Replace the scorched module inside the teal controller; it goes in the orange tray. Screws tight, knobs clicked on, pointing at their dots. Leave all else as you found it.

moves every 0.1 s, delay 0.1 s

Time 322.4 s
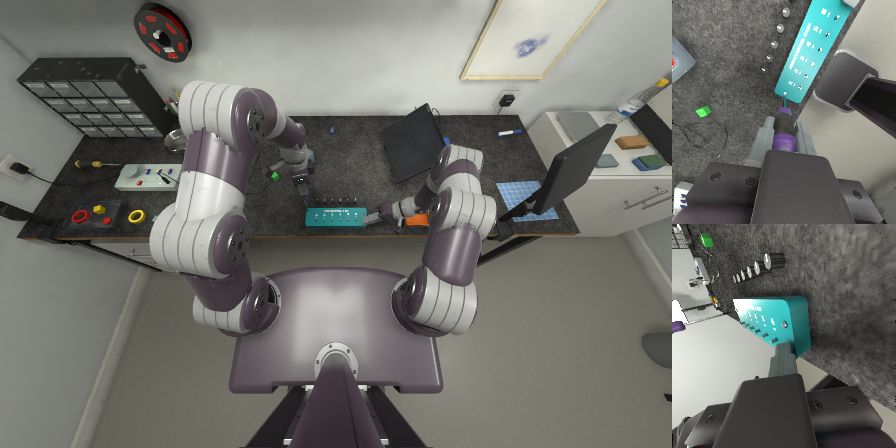C564 R528705352419558498558581502000e572604338 L474664361500600500523500403029e464555316 E500564

L501508500
L500505500
L500503500
L500502500
L500503500
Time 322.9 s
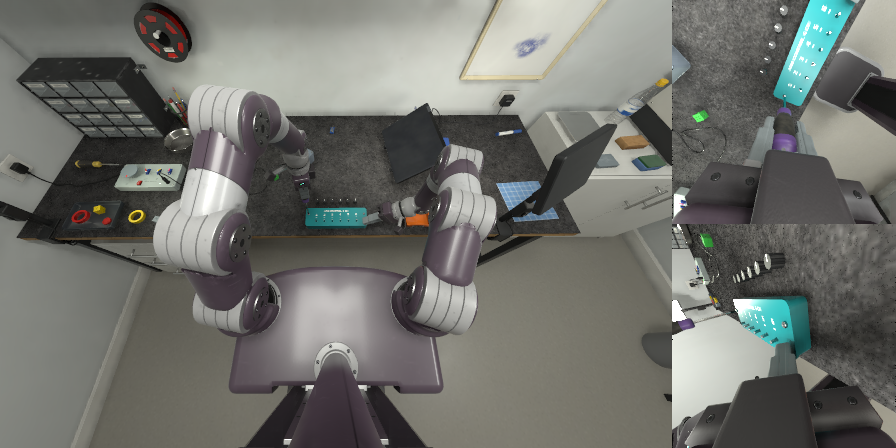C564 R528705352419558498558581501000e572604338 L474667361500600500523500403029e465557317 E500564

L500505500
L500507500500496500500
L500507500500476500500
L499507500499455500500
L499507500499446499500
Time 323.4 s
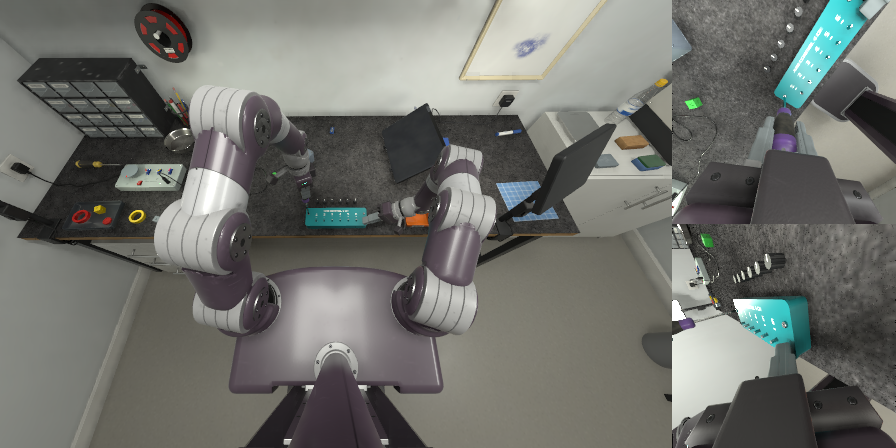C564 R528705352419558498558581502000e572604339 L474667362500600500556501417029e465557318 E500564

L499507500499444499500
L499507499499444499500
L499506499499444499500
L499506499500444499500
L500506499499444499500
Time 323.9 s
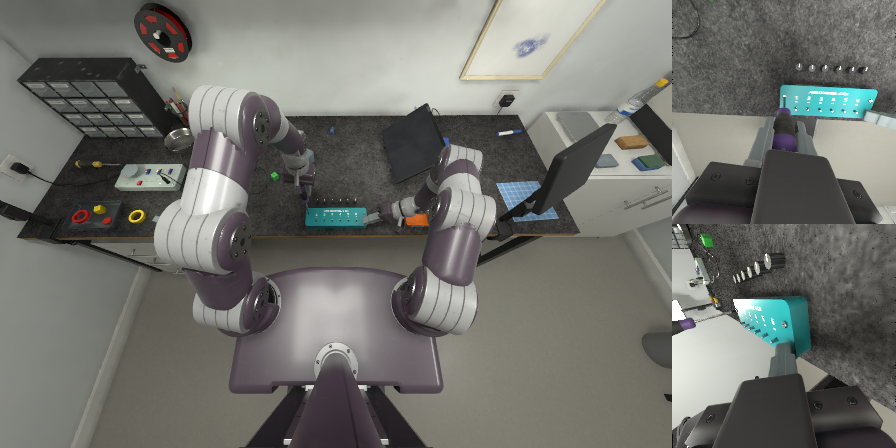C564 R528705352419558498558581502000e572604339 L473667362500600501600500509029e464557318 E500564

L500506499499444499500
L500506498500444499500
L500506498500443499500
L500506499500444498500
L501506499500444498500
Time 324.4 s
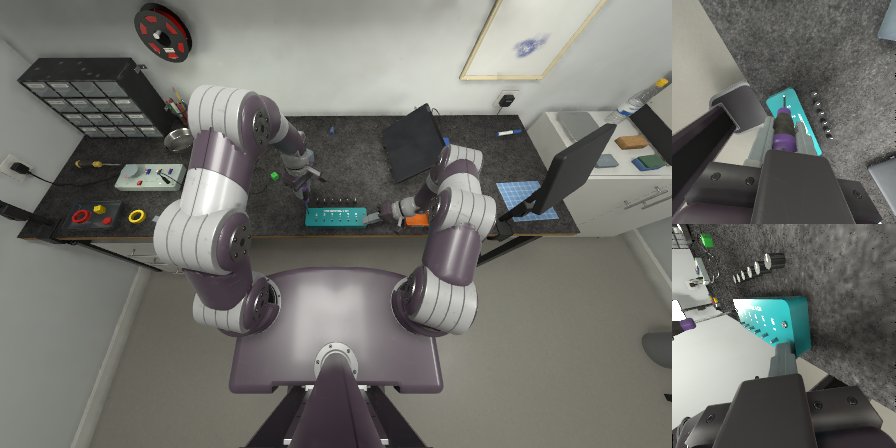C564 R528705352419558498558581502000e572604339 L473667361499600500539500592029e464557318 E500564

L501506499500444499500
L502506500500444499500
L501506500500443499500
L501506500501444499500
L501506500501448499500
